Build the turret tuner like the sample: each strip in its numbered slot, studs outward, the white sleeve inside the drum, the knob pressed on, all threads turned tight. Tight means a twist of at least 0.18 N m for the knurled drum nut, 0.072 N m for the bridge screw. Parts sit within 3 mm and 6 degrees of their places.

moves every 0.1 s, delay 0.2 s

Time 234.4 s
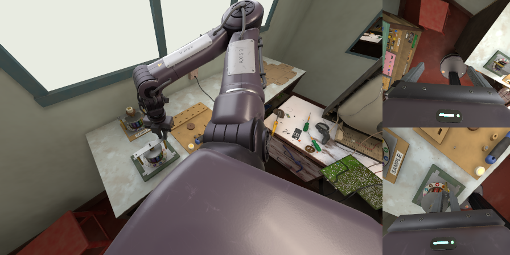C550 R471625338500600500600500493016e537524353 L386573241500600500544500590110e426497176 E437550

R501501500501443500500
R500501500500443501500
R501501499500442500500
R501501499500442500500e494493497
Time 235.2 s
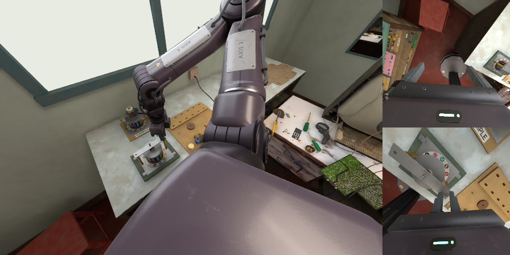C550 R471625338500600500492500600016e534517350 L386573241500600500544500590110e426497176 E437550

R501501499500443500500
R500501499500443500500
R500502500500442500500
R501503500500446500484
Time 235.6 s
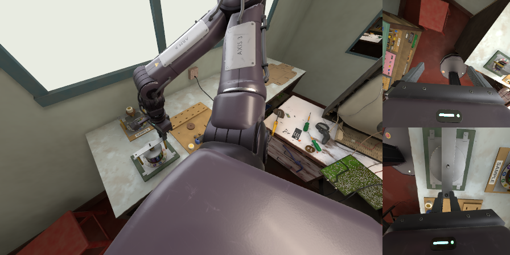C550 R471625337500600500419500559016e532512347 L386573241500600500544500590110e426497176 E437550

R501503499500461500500
R502503499500478500500
R502503500499490500500
hold
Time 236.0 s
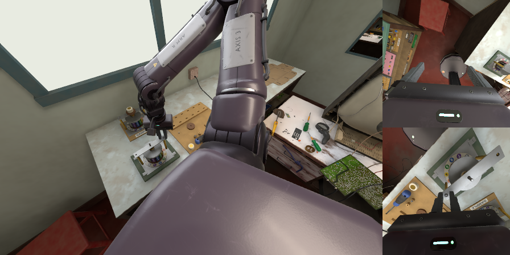C550 R471625338500600500401500488015e529507345 L386573241500600500544500590110e426497176 E437550

hold
hold
hold
R501503500500524500500
R501503500500548500500
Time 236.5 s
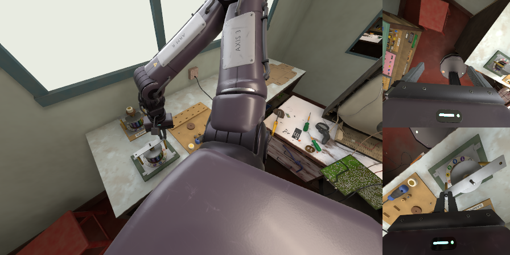C550 R471625338500600499402500478008e530507344 L386573241500600500544500590110e426497176 E437550

R501503500500557500500
R501503500500558500500
R501503500500559500500
R501503500500558500500
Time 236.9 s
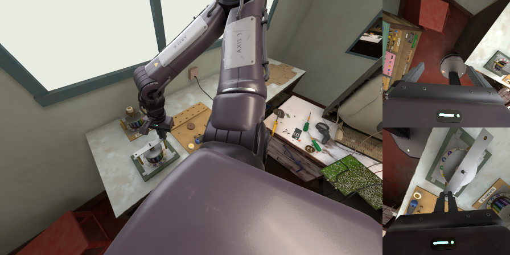C550 R471625338500600500403500523008e531510346 L386573241500600500544500590110e426497176 E437550

R501503500500558500500
R502503500499558500500
R502503499499558500500
R502503499500559500500
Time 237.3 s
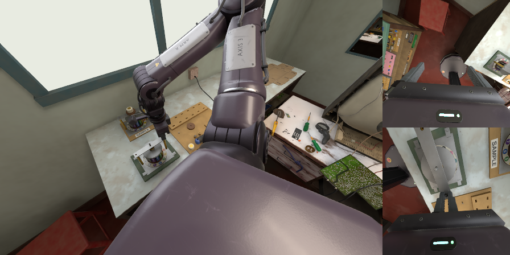C550 R471625338500600500463500593008e533515349 L386573241500600500544500590110e426497176 E437550

R502503499500559500500
R502503499500558500500
R502503499499558500500
R502503499499558500500
